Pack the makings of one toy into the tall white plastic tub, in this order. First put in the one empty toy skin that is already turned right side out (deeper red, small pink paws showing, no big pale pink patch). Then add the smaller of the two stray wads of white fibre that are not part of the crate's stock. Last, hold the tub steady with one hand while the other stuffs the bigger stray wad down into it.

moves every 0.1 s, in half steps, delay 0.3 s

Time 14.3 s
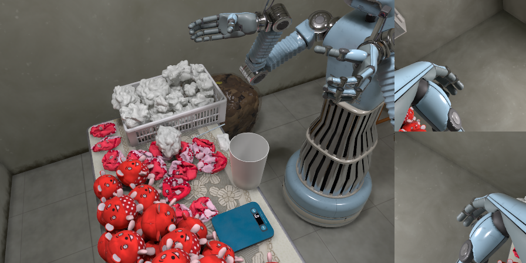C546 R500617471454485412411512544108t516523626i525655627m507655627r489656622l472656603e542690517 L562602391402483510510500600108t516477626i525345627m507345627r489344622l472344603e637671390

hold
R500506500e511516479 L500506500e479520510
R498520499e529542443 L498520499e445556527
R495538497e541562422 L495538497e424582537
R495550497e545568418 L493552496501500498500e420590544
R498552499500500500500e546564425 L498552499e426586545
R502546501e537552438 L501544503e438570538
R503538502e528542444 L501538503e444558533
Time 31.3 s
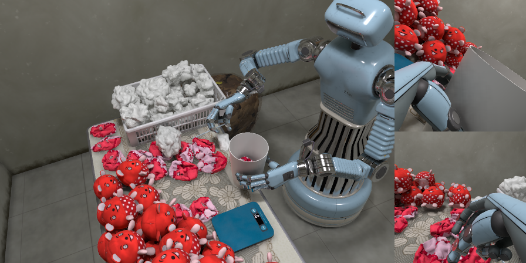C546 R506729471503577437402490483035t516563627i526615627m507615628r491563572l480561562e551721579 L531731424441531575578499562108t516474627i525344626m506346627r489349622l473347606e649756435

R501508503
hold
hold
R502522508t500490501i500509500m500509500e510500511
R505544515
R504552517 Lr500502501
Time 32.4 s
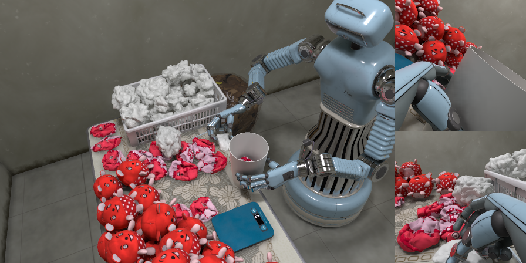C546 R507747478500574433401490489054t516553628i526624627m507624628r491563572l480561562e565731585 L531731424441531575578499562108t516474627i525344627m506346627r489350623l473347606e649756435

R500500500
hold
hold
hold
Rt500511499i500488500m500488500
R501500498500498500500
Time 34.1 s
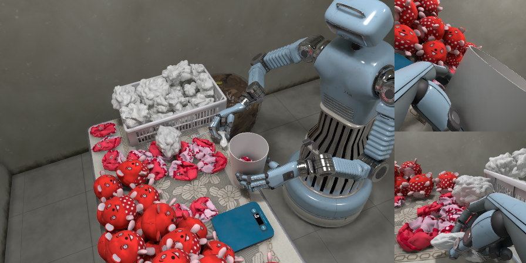C546 R507740477502574433401490487014t516576627i525606627m507606626r491562569l480561560e558724585 L531731424441531575578499562108t516474627i525344627m506346627r489350623l473347606e649756435

R514410459517482499500t500499501r499500496l500500497
R515410458519482500500m500500501r499501498
R515410458519482500500t500499501m500501501r499502500l501500501
R516410456517480499500r500502502l501499502
R515414458517482499500r500501503l501499503
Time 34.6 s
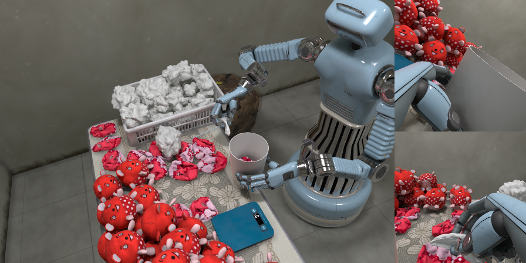C546 R510714469509582444404493474009t516577626i525602627m506602626r491561564l479562555e539705574 L531731424441531575578499562108t516474627i525344627m506346627r489350623l473347606e649756435

R514426464514484500500l501499503
R511442471512488500500i500500501r499500502l501500503
R505468484r499501502
R502488494500498500500l501500502
Rr500500501
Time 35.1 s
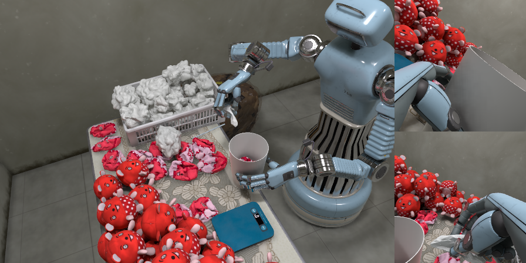C546 R515693459517590461409499458010t516576626i525602627m507603627r491563567l479561558e528690556 L531731424441531575578499562108t516474627i525344627m506346627r489350623l473347606e649756435

Rr500500501
hold
hold
R510500478506494502500
R520500451513486501500
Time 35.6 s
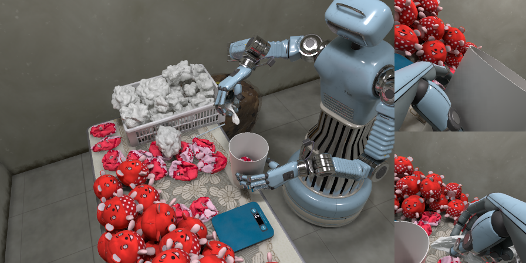C546 R515690457518591462410500456010t516576626i525603628m507603627r491563570l479561561e528689555 L531731424441531575578499562108t516474627i525344627m506346627r489350623l473347606e649756435

R529498428521480501500l501500501
R534498417524476499500
R535498411524474499500
R536506414525474502500
R531530429524476503500
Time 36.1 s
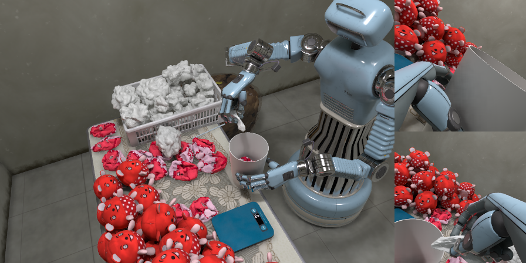C546 R521690444522595479417507444010t516576626i525603628m506603627r491563570l480561561e525685537 L531731424441531574578499562108t516474627i525344626m506346627r489350623l473347606e649756435

R524556447521478504500
R516576472514484504500
R508584495510490504500
R506578509505494503500e499536521
R510564511502496501500
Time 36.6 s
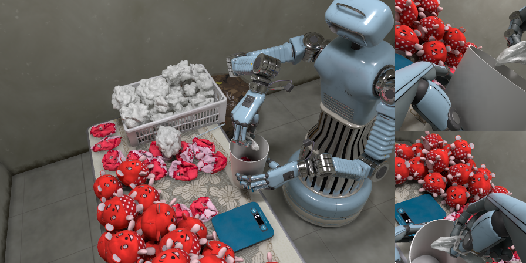C546 R528701428522597505430519431010t516576626i525603628m507603627r491563570l480561561e527684518 L531731424441531575578499562108t516474627i525344627m507346627r489350623l473347606e649756435

R510548511
R506534509502500501500
R504518505
hold
hold
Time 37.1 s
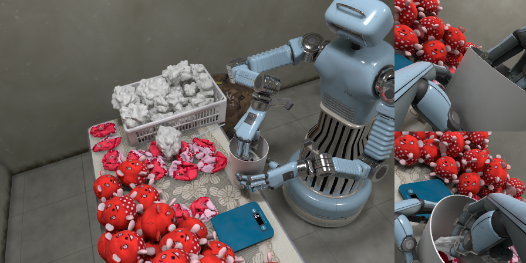C546 R530718430520598509433520429010t516576626i525603628m507603627r491563570l480561561e527692522 L531731424441531575578499562108t516474627i525344627m506346627r489350623l473347606e649756435

hold
R500496500t500498501i501502500m500502500r500500501
R500494500t500490502i501510500m500510500
R500494500t500484502i500519500m500518500r500500501l500500501
R500494500t500484501i500519500m500519500
R502488501
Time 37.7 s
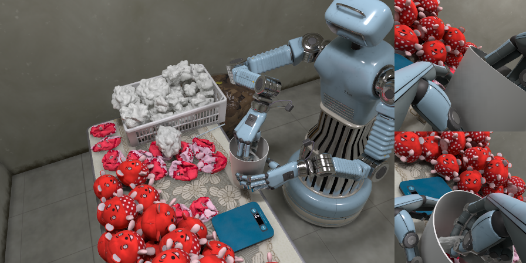C546 R530718430520598509432520429017t516573628i526606628m507607628r491563571l480561562e527692522 L531731424441531575578499562108t516474627i525344627m507346627r489350623l473347606e649756435

R502474501498500499500t500494500
R500442500495504497500t500493498m500503499
R495414504492508497500t500497498
R479410518487516501500m500500499
R460428534486522508500m500499501
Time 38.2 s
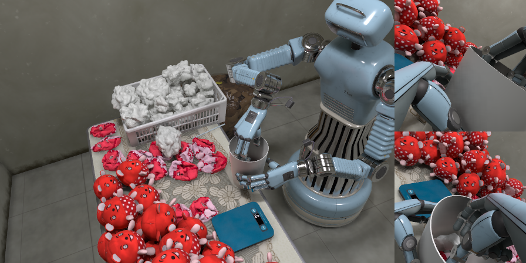C546 R530711430521597507432520430055t516554629i526625628m507626627r491563571l479561562e527689521 L531731424441531575578499562108t517475627i525344626m507346627r489350623l473347606e649756435

R441462548489522514500m500499501
R427492555493522519500
R420510558493522522500e496506569 Lt499494502r500503501
R420518558495524523500e499508568
R421522557497524524500e503512562
